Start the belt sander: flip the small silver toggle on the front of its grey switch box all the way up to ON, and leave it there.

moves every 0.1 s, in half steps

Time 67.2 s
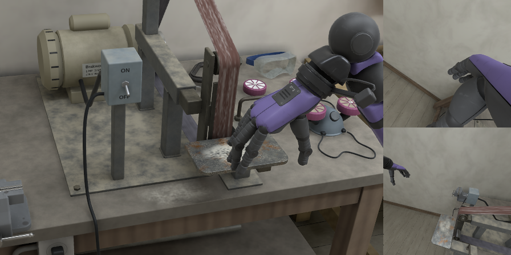C532 R547648463500600500406501467093t515490622i521603619m504605623r487605619l472601598e620663482

hold
B504500500
B515500500
B530500500
B544501500
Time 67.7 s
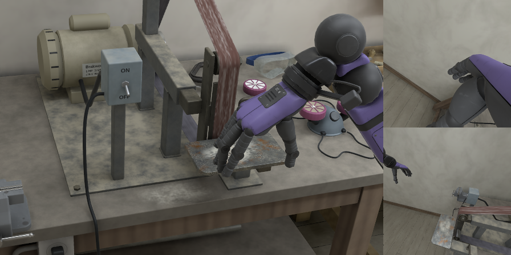C532 R539648461500600500406500467093t515490622i521603619m504605623r487605619l472601598e614663480

B554501500
B558500500
B558500499
B553501499
B544501500
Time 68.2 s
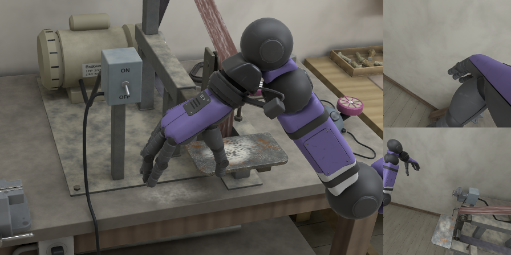C532 R510648450500600500406500467093t515490622i521603619m504605623r487605619l472601598e586663470

B531500500
B517500500
hold
hold
hold
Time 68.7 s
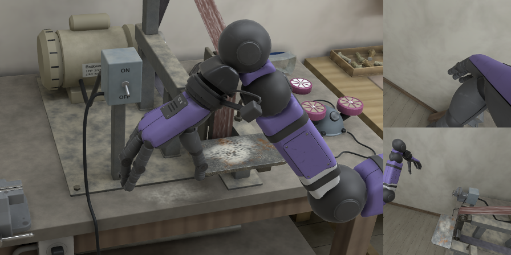C532 R505648448501600500406501467093t515490622i521603619m504605623r487605619l472601598e577663467

hold
hold
hold
R490512519499504501500t500508500i500493502m500492500r500492500l500494503
R481524541497510503500t500512500i500489503m500488500r500488500l500492504
R472538565496514504500t500511500m500488500r500489500l500492504
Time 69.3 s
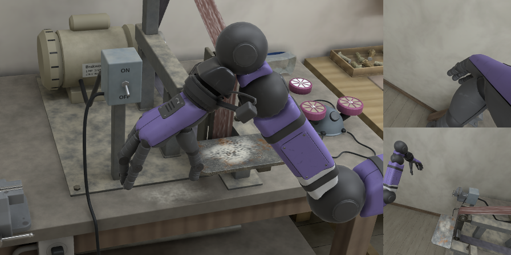C532 R503650451500600500405500469092t515494622i521600620m504601623r488601620l472599600e577665470

R467544578494518505500t500511500i500492502m500488500r500490499l501494503
R466552585493520507500t500512500i500490501m500488500r500489500l501494503
R468552585494520508500t500511500i500483501m500488500r500489500l501491503
R470552583495520507500t500508500m500488500r500488500l500490503
R470550586497522508500t500506500i500488500m500488500r500489500l500490503
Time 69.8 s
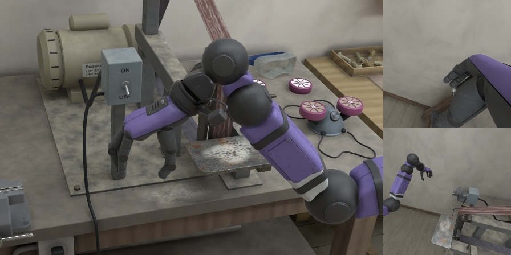C532 R494664474493600494401492488052t515512622i521579623m504581623r488582620l472585605e580675481

R471552588497524508500t500504500i500488500m500488500r500488500l500491502
R475552586498524510500t500505500i500487500m500487500r500488500l500490501
R477552585498524510500t500507500i500487499m500487500r500487500l500489501
R480552585500526508500t500508500i500493500m500494500r500488500l500488500
R481552587501528507500t500509500i500495499m500494500r500494500l500491500
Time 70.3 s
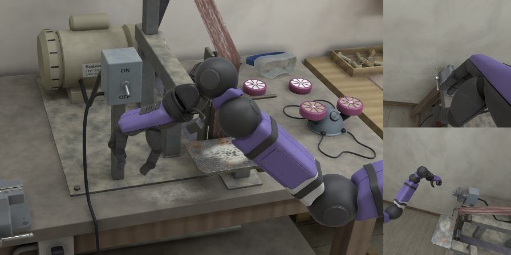C532 R487677498484598494402484511026t515521622i521561623m504562623r488563620l472569608e584684489

R482554588502530509500t500512500r500496500e513526521
R488554589502530509500t500513500l500496500
R492554587504532507500t501511496i499496499m500496498l500497500
R495554590505534506500t500503500i500502501m500499500l500499500
R500552586507534505500t500502500i500501500l500499500
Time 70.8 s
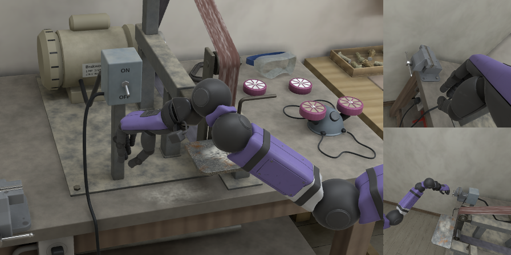C532 R484691520477597501409478536007t516536621i521558622m504558622r488559620l472562608e587690494

R504552582508534503500t500501500i500503501m500500501
R508550581508536503500t502519492i500491498m500495498
R513546577511536503500t499500500i500501500m500501499
R516540572511534503500t500504499i499500500m500500499
R514530555510528502500t499491504i500503501m500503501
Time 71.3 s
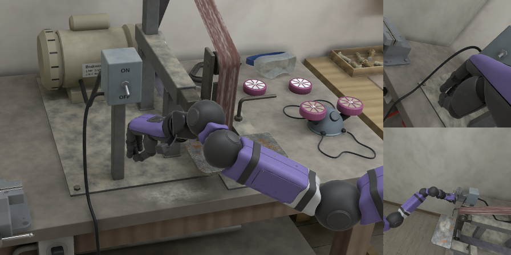C532 R487705545476596518428470563001t515542620i521558622m504557622r488559620l472561608e589692496

R511520539507520502500
R505510520504512502500
hold
hold
hold
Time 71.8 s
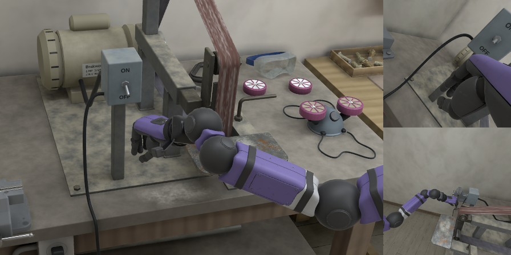C532 R489708550477595523435467569008t515536622i521559622m504559623r488559620l472561608e589691496

R487494512501498499500t500505500i500496499m500496500r500495500l500497500
R473488527501496499500t500506500i500495499m500495500r500494500
R467484535t500506500m500495500r500494500l501496500
R468488534t500505500i500497499m500495500r500496500l501496500
R467492532t500501499i500501500m500499500l500495499
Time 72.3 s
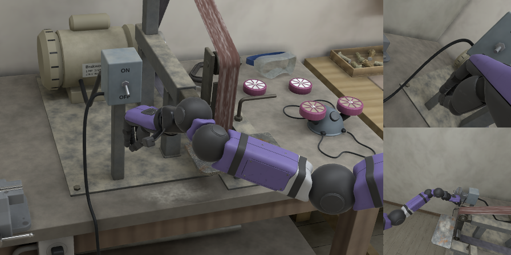C532 R483706556478595524434468567000t515542622i521555621m504554623r487553620l472558608e585684500

R468496534t501512494i500494498m500497498
R477496526499500499500t504527485i499485495m501493496
R485492516t507538473i498477490m501488494
R493484507496500498500t506531479i498481491m501491495
R500478500496500498500t504522487i498486494m500493497
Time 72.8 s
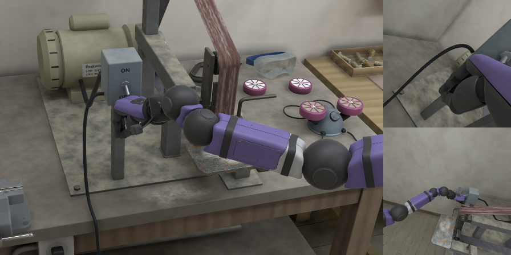C532 R477703563479595522433470568000t514549619i522553621m504551622r487552620l472553607e581674505

R503474495496500496500t503513493i499491496m500496498
R503468492496500496500t501504497i500495498m499498499
R502464496t500497501i499500500m500501501
R504476496497500497500
R502486496t500499500
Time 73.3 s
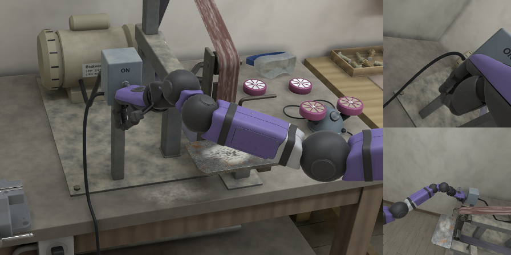C532 R478696561482596519432474569000t515546620i523555621m504552623r487552620l472553607e579669505

R500496497
hold
hold
Ri500498499m500499500
hold
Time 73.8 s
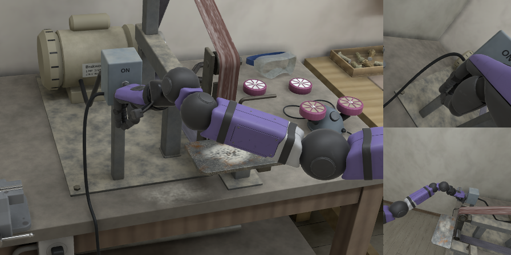C532 R478696561483597519432474569000t515545620i522555621m504551623r487552620l472553607e579668504

R500498503
Rt500501500
hold
Rt499497502i500507502m500501500l500501500
hold
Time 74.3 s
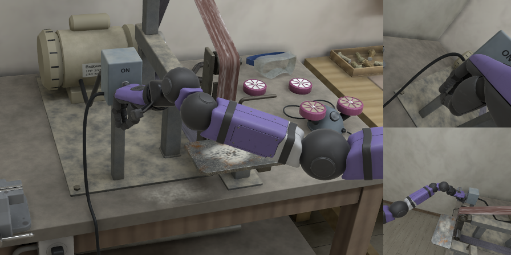C532 R478696561483597519432474569000t515545620i523556621m504551623r487552620l472554607e579668504

Rt499498501i499505501
R501498501i499499500m500499500l500502501
R504498499t499491500i499500500m500508500r500511501l500507501
R518502484t499483500i500509501m500514500r500514500l502511501
R536502468t500476500i500517501m500527501r500521500l500521500
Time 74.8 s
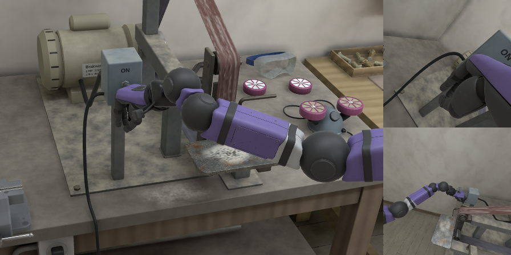C532 R479695560483597519432474569009t514536622i522562623m504558623r487560621l472560608e580671503

R549502450501500504500t500472501i500522501m500524500r500526499l498524498
R554496441505500506500t500472501i500526499m500525500r500524500l499525495
R560490438505500506500t501476500i500526496m500524499r500527500l499521494
R557482441507500505500t501478499i500521495m500524499r500523499l501518493
R551482449505500503500t501486499
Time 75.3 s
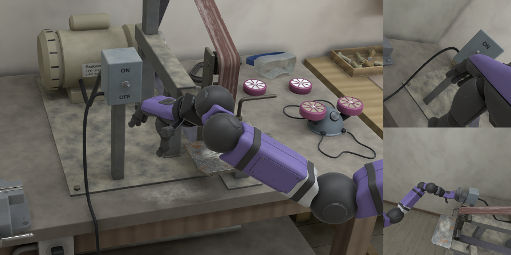C532 R494693545477594523434467567085t515498622i522598621m504597623r487598621l471594602e586687493

R538484458l501507496
R520492477l500503498
R506496492
hold
R500500500500500500500
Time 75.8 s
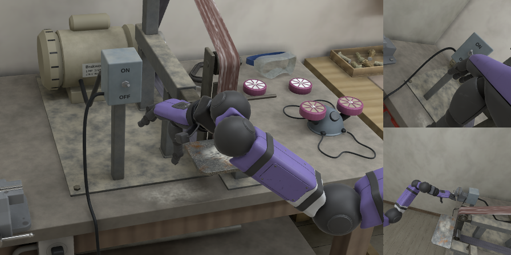C532 R499690540476594524434466567093t515490622i522604619m504605623r487605619l472601598e586689489

hold
hold
hold
hold
hold
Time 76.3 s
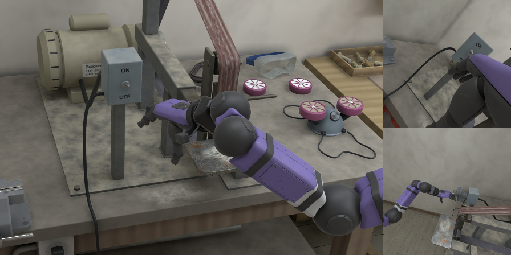C532 R499691540476594524434466567093t515490622i522604619m504605623r487605619l472601598e586689489

hold
hold
hold
hold
hold
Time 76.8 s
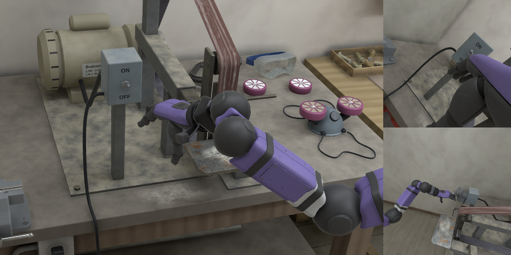C532 R499691540476594524434466567093t515490622i522604619m504605623r487605619l472601598e586689489

hold
hold
hold
hold
hold
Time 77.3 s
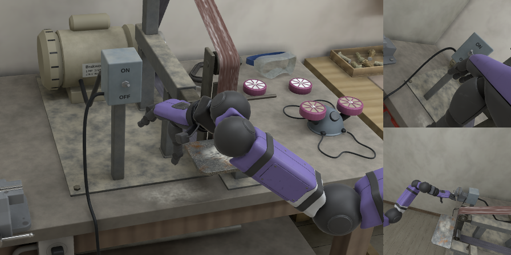C532 R499691540476594524434466567093t515490622i522604619m504605623r487605619l472601598e586689489

hold
hold
hold
hold
hold
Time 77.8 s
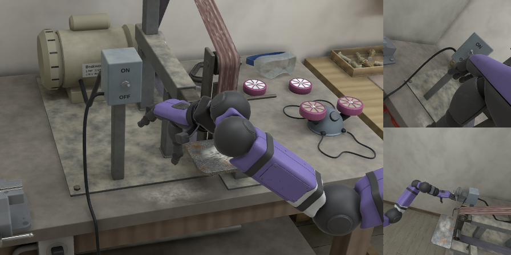C532 R499691540476594524434466567093t515490622i522604619m504605623r487605619l472601598e586689489

hold
hold
hold
hold
hold
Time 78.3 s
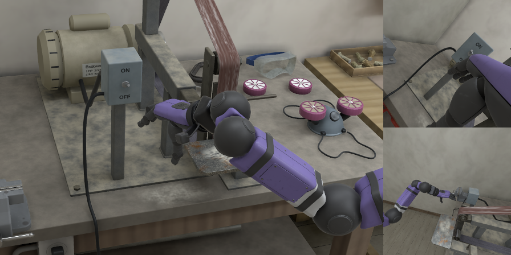C532 R499691540476594524434466567093t515490622i522604619m504605623r487605619l472601598e586689489

done
